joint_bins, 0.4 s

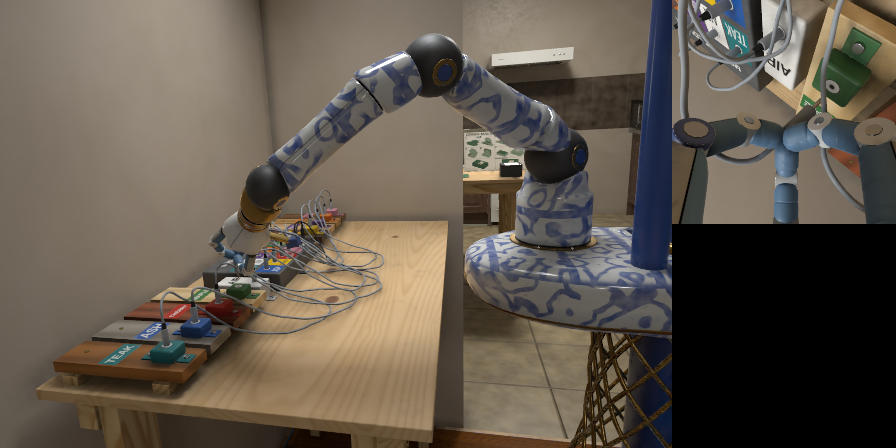R joints -43 54 -23 79 -45 43 -13, 687 144 121, 56 -51 -65, 36 86 -36, 2, tips 0 -8 133, 7 4 130, -7 7 133. Torso joints 579. Base. Camera 248 988 395, 25 -94 -23, -97 -24 -6

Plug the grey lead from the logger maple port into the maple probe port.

127 128 127 130 127 127 130 0 128 128 128 128 128 128 128 128 128 128 128 128 128
